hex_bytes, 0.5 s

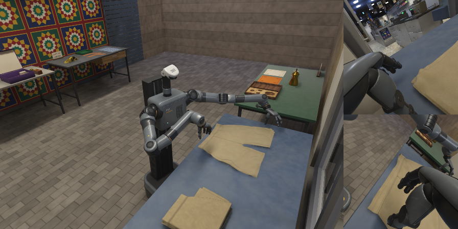R 184 939 1340, 1 100 0, 58 -1 82, 62, tips 17 7 124, 27 86 125, 6 86 124, -16 86 121. L 800 1026 1577, -2 93 -36, -64 27 72, 96, tips 18 12 122, 29 -105 124, 6 -106 125, -18 -105 121. Base. Camera 1071, -2 49 87, 100 5 0

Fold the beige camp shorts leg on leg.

81281387A7EA8118008AB80085B8007F97A880080078F8018037A0800B3663D6F872F6FD9195388017138157F18CD80C8009097FF81690E7FC800800800
